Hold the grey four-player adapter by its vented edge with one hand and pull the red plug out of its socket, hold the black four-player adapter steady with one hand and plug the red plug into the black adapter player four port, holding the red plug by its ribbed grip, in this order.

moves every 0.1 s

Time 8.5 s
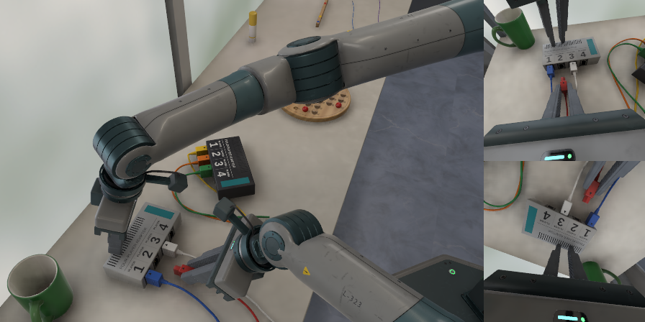C546 R444672360475597502492500400019e532605405 L478677348439576523534500594016e582612277

R503483500
hold
R503492500
L501499500
hold
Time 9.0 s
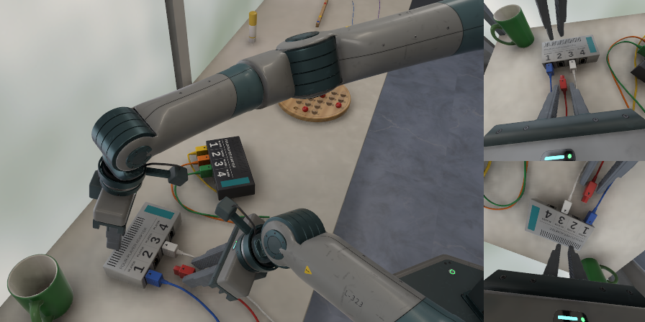C546 R444668360475597502491500400019e532604407 L479677348440577522534500594027e582612276

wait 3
R503499500
hold
L501500499
L501500499
hold
hold
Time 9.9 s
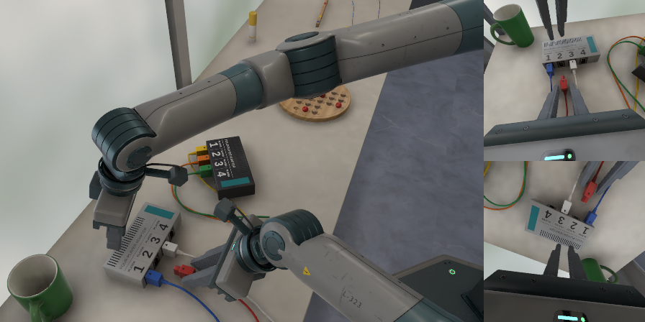C546 R444668360475597502491500400019e532604407 L479678348440577522534500594027e582612277

R507492498500502501510 L502493499
R514486496500504501500 L502484499
R526483492500506501500 L501471499
R536485489500508501500e500506516 L503462499500501500500
R543491486500508500500 L513461496500505500500
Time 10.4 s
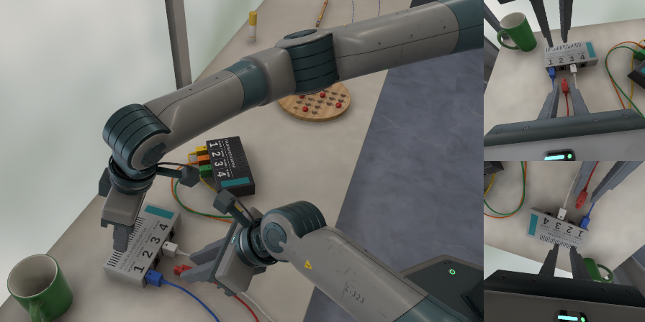C546 R450664358473596504486500401029e532606412 L479671348440577522535500594027e581608275

R547496485500509500500 L525464491500510500500
R548501484500509500500 L543469484500514499500e517482452
R548503484500509500500 L557471478500518499500e525480440
R548506485500509500500 L568473474500520499500
R547509485500509500500 L572475473499521499500
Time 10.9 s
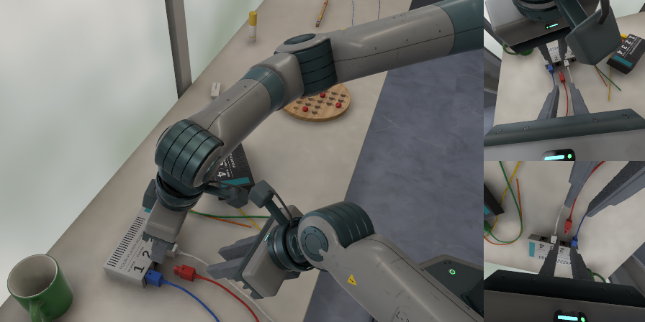C546 R467664352473596507475500403029e533612417 L492659342444577531549500587027e588600256

R539512487500508500500 L564480477499520498500
R529513491500507500500 L551485482499517498500
R517510495 L532492490500512498500
hold
L507499499
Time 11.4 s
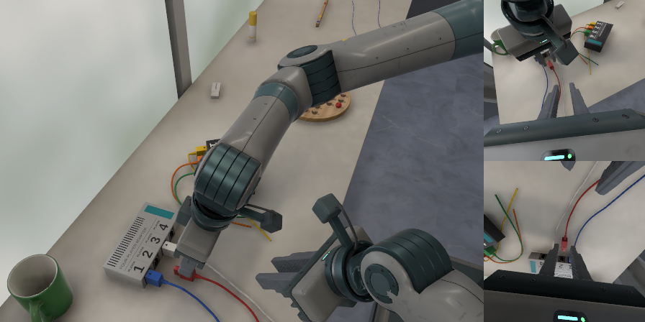C546 R479668348473596509466499406029e535617417 L513652334453578542567500574027e598596240

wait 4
L501499500
hold
hold
R500499500 L501499501
hold
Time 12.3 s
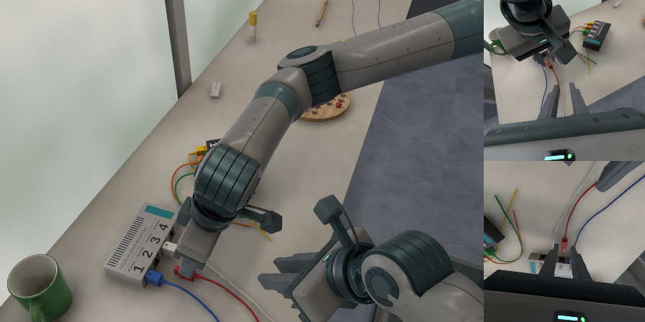C546 R479668348473596509466499406029e535617417 L513652334455578543568500573027e598596240

hold
hold
R498506502500499500500
R495514503501499499500
R495522503
R498524502
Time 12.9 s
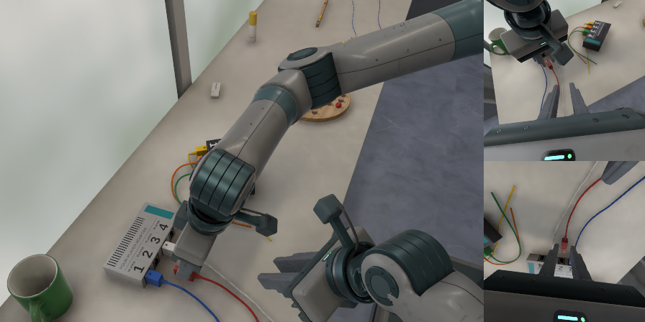C546 R478672348474596510466500406029e535618416 L513652334455578543568500573027e598596240

R500523501
R501518501
R501511500
hold
hold
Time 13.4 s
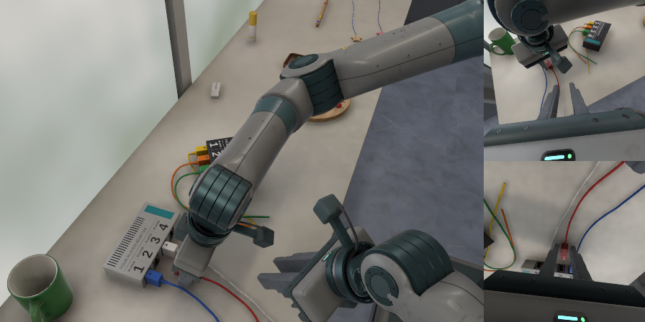C546 R477679348474596510466501406029e536621416 L513652334455578543568500573027e598596240

R501499500499500500471
hold
R501499501
hold
hold
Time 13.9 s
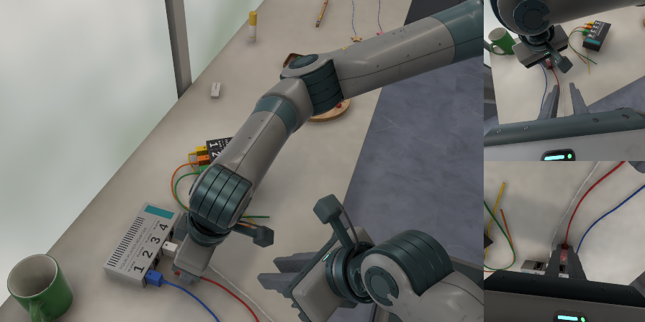C546 R477679348474596509467500406016e536621417 L513652334455578543568500573027e598596240

hold
R501493500 L500493507
R501486500 L499488514500500500497
R501472500 L497485527
R501463501500501500500 L495488537500500500490
R500463503500507500500 L493493545e475496534
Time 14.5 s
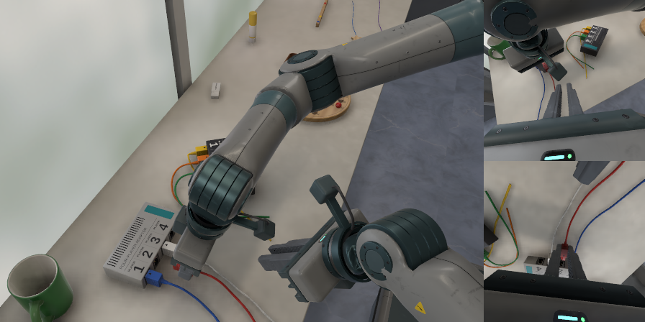C546 R477673348474596509466500406016e535619417 L512649341455578543568500573014e594594245

R499470507501516500500 L493497548
R496477514501526500500 L493500549
R493480521501534500500 L493502548500500501500
R492482528500538500500 L493504548
R492485532500540501500e494482497 L493505549
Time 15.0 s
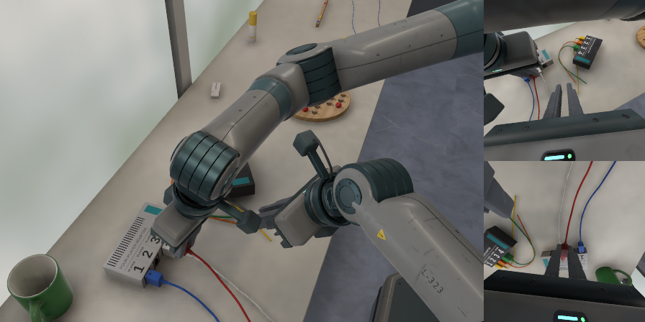C546 R475663354480596517436500423016e534614414 L509649360455578543568500573014e585594260

R492487534500541501500e492474503 L493506549
R492489536501541501500e492471505 L493506548500501500500
R494492536500541500500e493474505 L493507547
R495494536500541500500e494476505 L494508547500502500500
R497495536500542500500e497482507 L494510547
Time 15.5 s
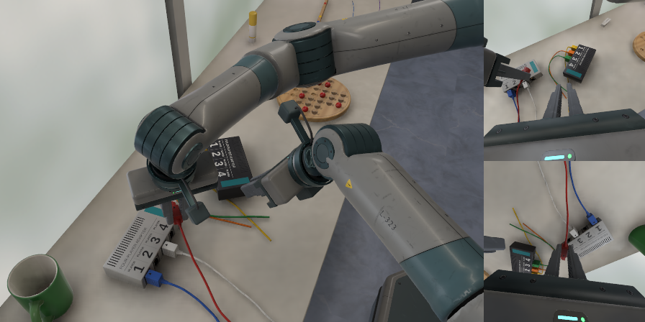C546 R472660369492596526405500470016e531604417 L506653380456579543569500572014e578597277

R498496535500542501500e496482507 L494511547500502501500
R500498535500542501500e498488509 L494511547
R501499535500541501500e498493509 L494512546500502501500
R503502534500541500500e499493510 L494514545500502501500
R504503533500541500500e499495511 L494517543500502500500
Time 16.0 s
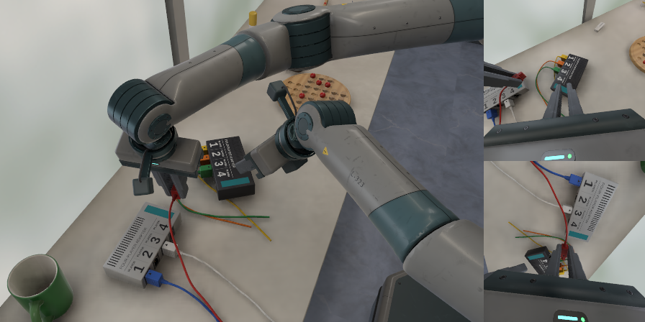C546 R471660383507596526404499527016e530599422 L503658399457579544571500570014e575600296

R506504532500541500500 L496518535500502500500
R507505530500541500500 L497517525
R509507529500541500500 L499511513500501501500
R511509527500541500500e503504523
R513512525500541500500e504505527 L501501501
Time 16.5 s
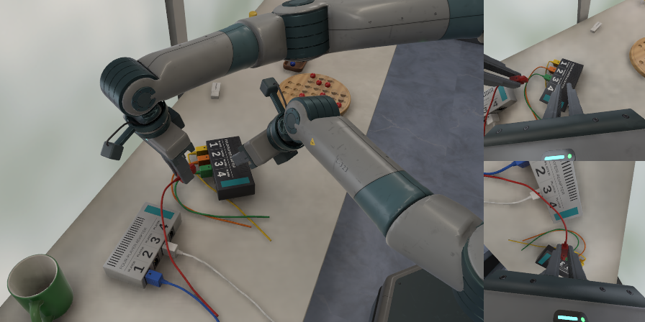C546 R474663395520596518434500575016e531600431 L501664409458579545573500569014e575603307

R513513521500540500500e506506528
R513513516500535500500
R511512510500528500500
R508507505500517500500
hold
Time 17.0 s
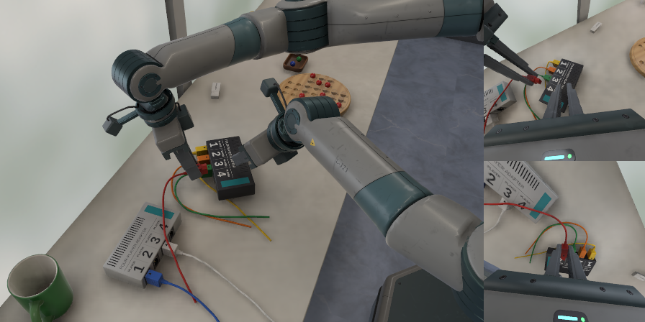C546 R478668402526596508474499597016e533604441 L501664409457579545573500569014e575604307

R504500500500503500500
hold
R502499500
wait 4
R502498499 L502498499
hold
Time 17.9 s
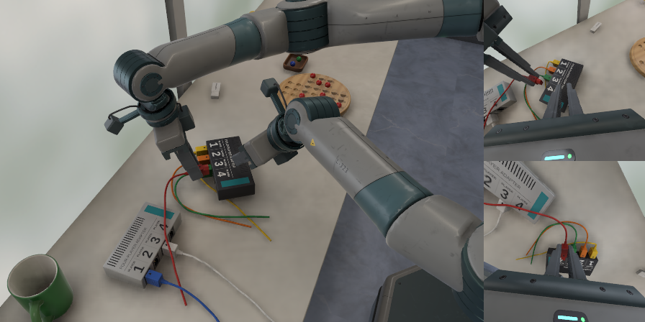C546 R478668402526596507476499597016e533604442 L501664409457579545573500569014e575604307

hold
R502498499
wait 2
R501504498499501500500 L500506499500501500500
R501510497499502500500 L499513499
R502516497 L499518499
R502518498 L500517499500501500500e501508507
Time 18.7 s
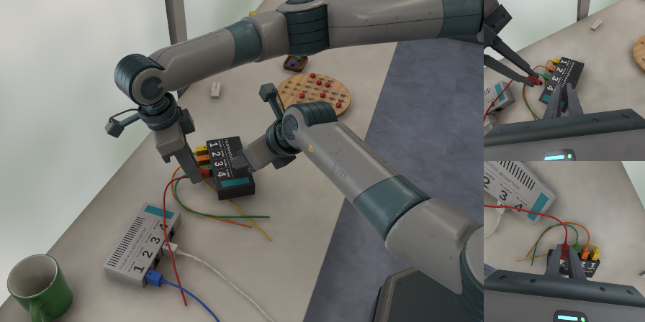C546 R478671401527596506478500597016e534605441 L501668409458579545573500568014e575606307

R503517499500501501500 L501515500
R504515500 L501514501
R505511500 L501515501
R504508500 L500519501
L500520501
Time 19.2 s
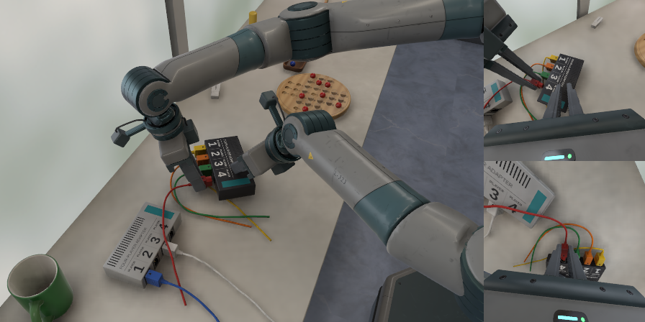C546 R480676401526596506479500598016e535608442 L500670409457578546574501568014e576607308

hold
hold
hold
hold
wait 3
R498501501
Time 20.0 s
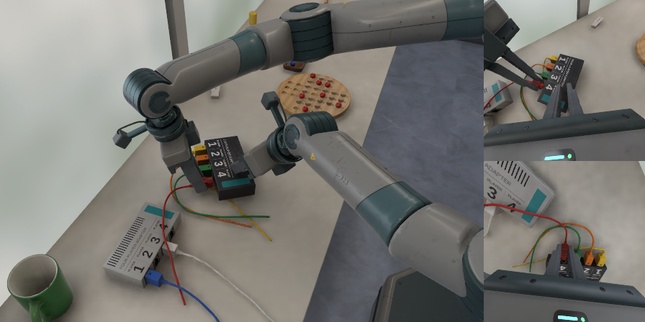C546 R480677401526596506479500598016e535609442 L500670409456577546574502568014e576608308

R497501502
R497502502
hold
hold
hold
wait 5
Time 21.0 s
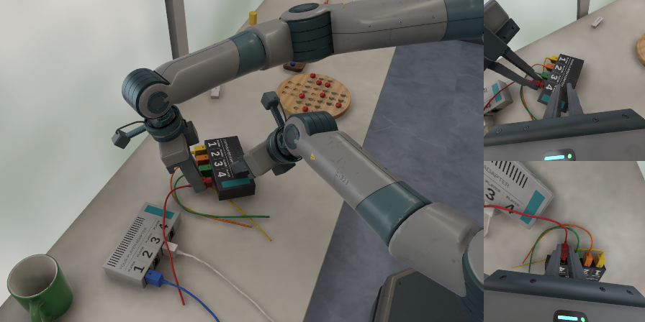C546 R479678401526596506479500598016e534609441 L500670409456577546574502568014e576608308

R501498500499498501500 L501519500
R502497500499496503500 L501519499
R502497500 L501519498
R501498501499498502500
R500499500
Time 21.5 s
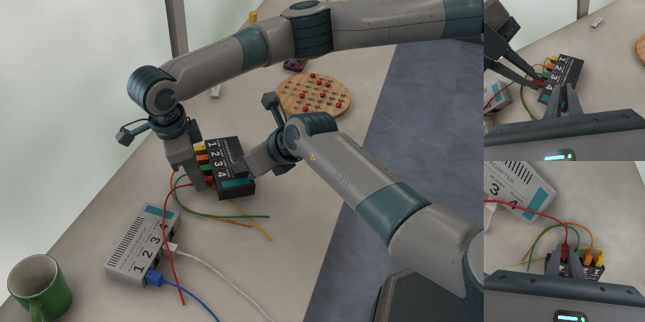C546 R480677401523597506475500597016e535609444 L500670409456577546574502567014e576608307

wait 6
R500500499
hold
hold
R501500499
hold
R502501500
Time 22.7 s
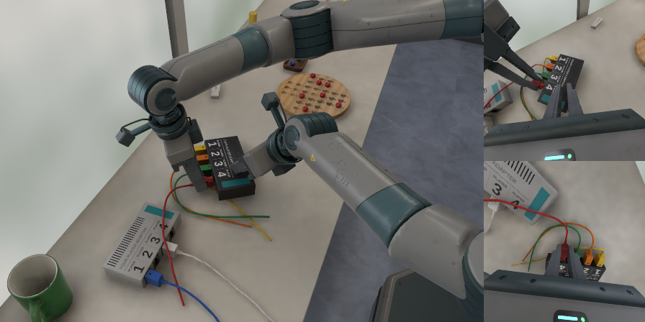C546 R480676401523597505475500597016e535609445 L500670409456577547574501567014e576608307

R502501500
R503501501
R504501501 L500520498
R506500502
R508501502500500499500 L499520497
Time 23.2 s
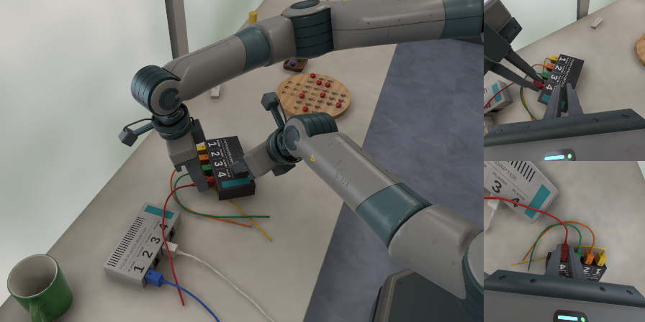C546 R481677401521598505475500597016e536610446 L500670409456577547574501567013e576608307

R511501503 L498520497
R513501503
R516502504 L497520496
R518502504501500495500
L496520496
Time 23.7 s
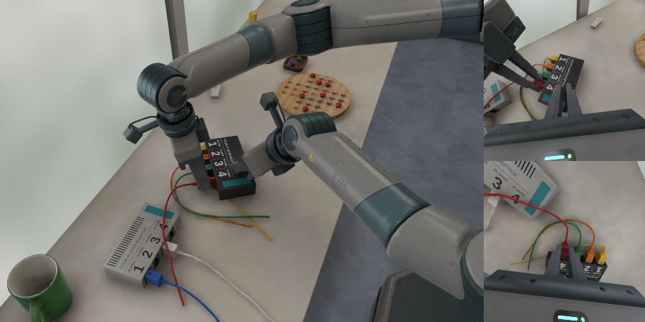C546 R483676401520598505475500597017e537610450 L500670409457577547574500567011e576608307

R513503503
hold
L495520495
hold
hold
R505503501 L497520495
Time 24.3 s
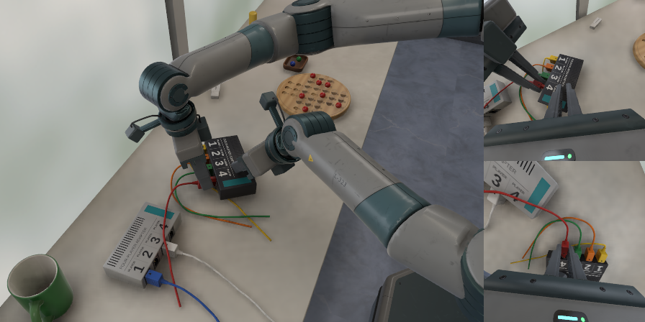C546 R483676402520598504476501597016e537610450 L501670409458577547574500567011e576608308

R500503499 L498520496
R495503498502499494500 L499520496
R491504498502499494500 L500520497
R490505498502498494500
R492506499503498494500 L500520497498499497500
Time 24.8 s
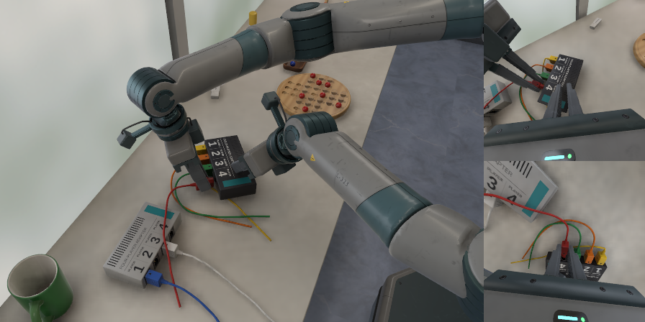C546 R482677401527596506475501597016e535609442 L501670409457577547574501567013e576608308

R496506499
R499505500501499498510
R500503500501500499507
R500502500500500500500
hold
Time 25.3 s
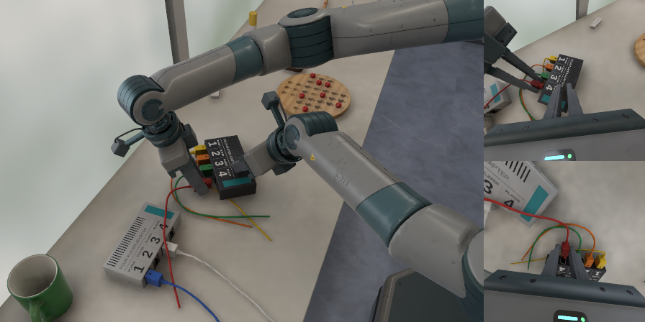C546 R481679401531595508473500596023e534609437 L501670409457577547574501567013e576608308

R499501500
R496502500499500502500 L500520496
R493502499499500505500
R493502498
R496502498499500503500
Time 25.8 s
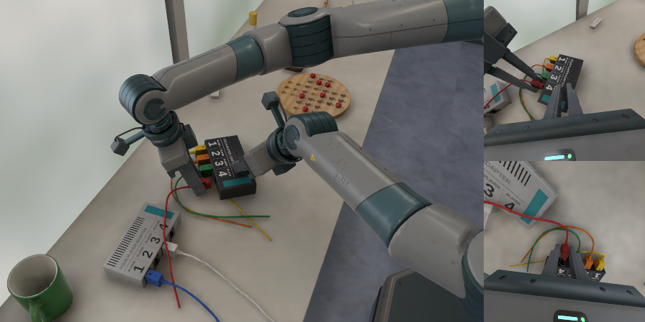C546 R479679401527596508473500596023e534609438 L501670409456577547574501567013e576608308

hold
hold
hold
R500500500500500500477
hold
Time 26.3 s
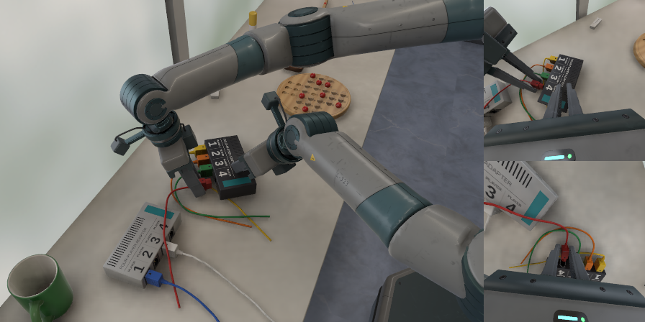C546 R479679400526596507473500596016e534610438 L501670409456577547574501567013e576608307

hold
hold
R499500500
R499496500499500502500
R498493500498500504500
R500492500
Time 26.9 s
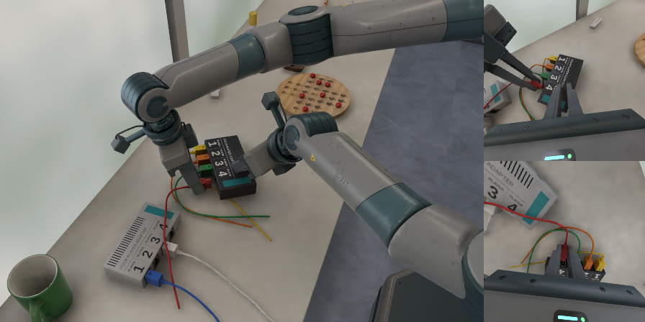C546 R479678400524597507473500596016e534609440 L501670409456577547574501567013e576608307

R503494501
R505497501
R505499501
R504500501
R503500501
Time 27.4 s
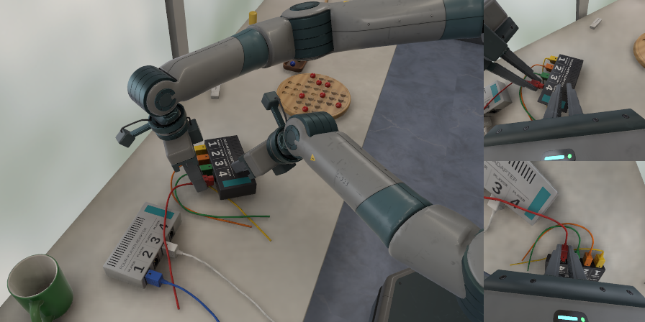C546 R480677401523597505473501596016e535610444 L501670409456577547574501567013e576608307

hold
hold
hold
R500502500501500498500
R500503501501500497500
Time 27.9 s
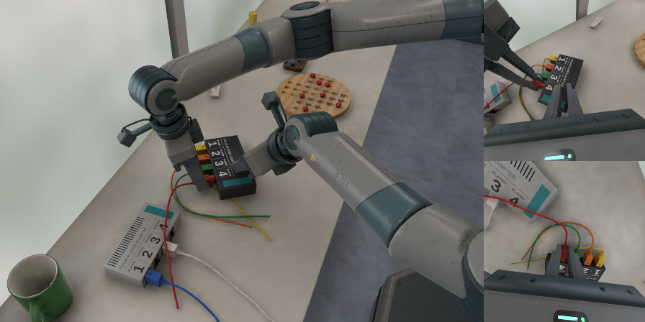C546 R481677401523597506473501596016e535610445 L501670409456577547574501567013e576608307

R501503500
R501502501
R502501501
hold
R503501501
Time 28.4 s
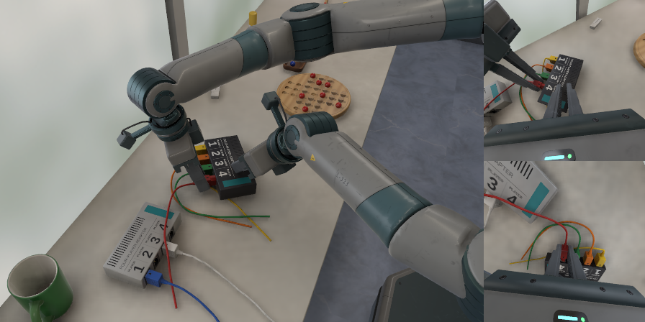C546 R481677402525597506473501596016e535610444 L501670409456577547574501567013e576608307

R503501501
hold
hold
hold
R503501501 L499520496
R504501501501500499500
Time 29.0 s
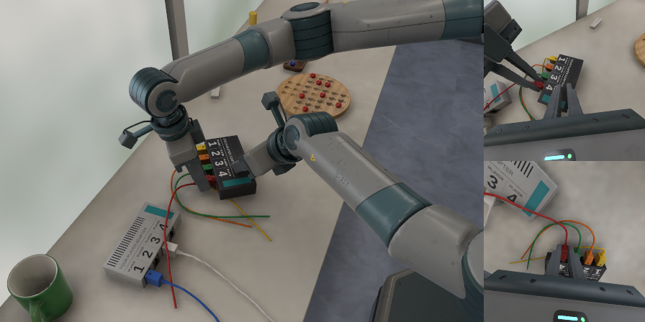C546 R482677402525597506473501596016e536610445 L501670409456577547574501567013e576608307

R506501502501500498500 L498520496
R508502502
R509502502 L497520496
R509502502
R510502503
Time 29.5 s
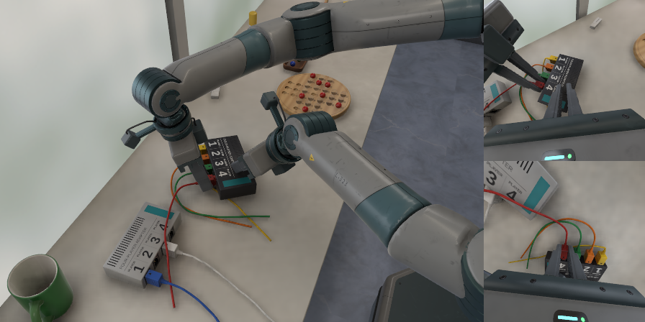C546 R483677402524597506473500596016e536611446 L501670409457577547574501567012e576608308

R511502503 L496520495
hold
R507502502501500497500
hold
hold
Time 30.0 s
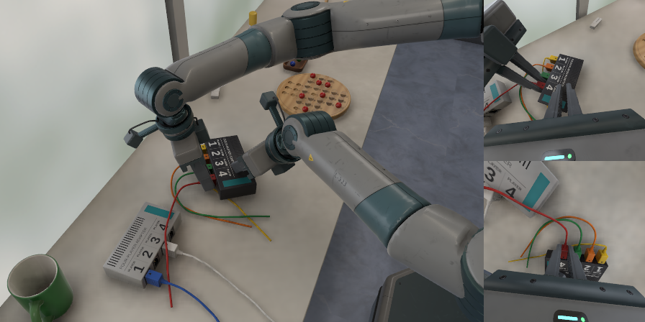C546 R484677402525597506474500596016e537611447 L501670409457577547574500567011e576608308

hold
R505502501 L497520496
R503502500500500498500 L498520496
R500501499e499497495 L499520496
R499500499500500499500 L500520496
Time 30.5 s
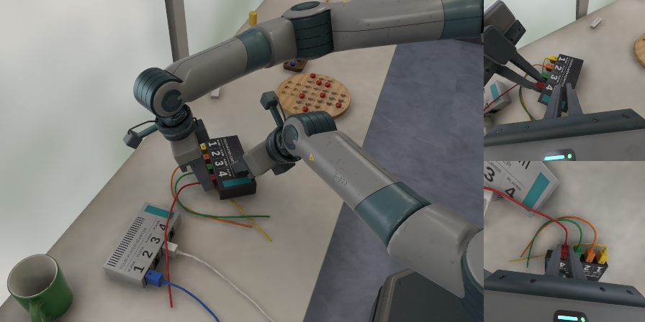C546 R484678402525597506474501596016e536611447 L501670409457577547574501567013e576608308

R498500499
R498500499500500500500 L500520497
hold
hold
R499500500500500500510
R500500500500500500506 L500518497
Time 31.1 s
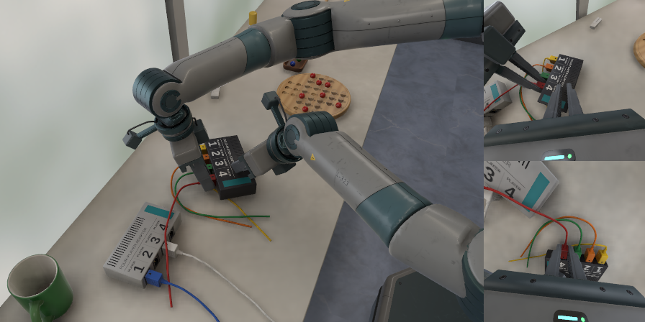C546 R484678402526596506474501596025e536610446 L501670409456577547574501567013e576608308

R500495500 L501509498499500498500
R499488500 L502497499500500500500
R496475499 L503483499
R494463497 L504468498e495479494
R491452496e490468490 L507452497
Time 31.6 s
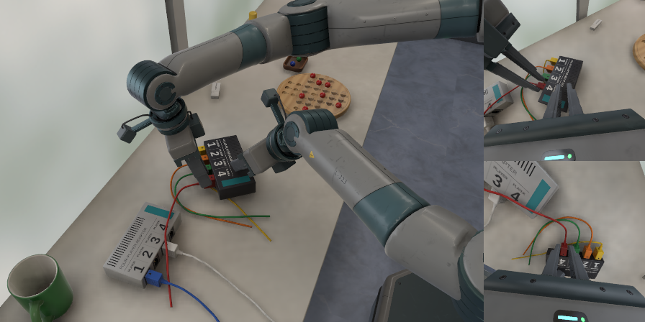C546 R482672402526596506474501596022e535607446 L500667409456577547574501567014e575606306

R490448495e488460486 L512446495
R488451495e489457484 L513450494
R489458496501500500523 L512458494500500500526
R490469497 L510470495
R493478497 L509479496
